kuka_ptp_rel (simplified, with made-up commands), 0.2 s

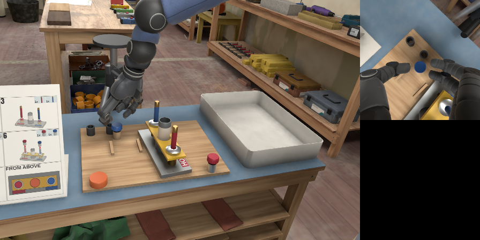R joints 100 13 -120 90 -50 -9 -123, 890 66 91, 34 12 -93, 34 -94 0, 41, tips 0 -33 159, 15 31 160, -15 31 160. Torso joints 640. Camera 131 467 582, 65 -58 -50, -62 -78 9

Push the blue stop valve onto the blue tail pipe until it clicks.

PTP_REL {A1 -0.01, A2 -0.04, A3 -0.05, A4 0.06, A5 0.02, A6 -0.25, A7 0.05}
